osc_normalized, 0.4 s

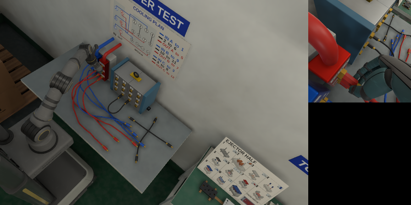R 597 138 181, 27 39 -88, 0 -91 -40, 12, tips 13 28 105, 18 54 106, 4 51 106. Base. Camera -60 -570 1392, 50 19 -84, 61 -77 19

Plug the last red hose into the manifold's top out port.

[0.000, 0.000, 0.000, 0.000, 0.000, 0.000, 0.38, 0.000, -0.054, 0.003, -0.001, 0.031, 0.000, 0.000, 0.027, 0.000, 0.000, 0.000, 0.000]
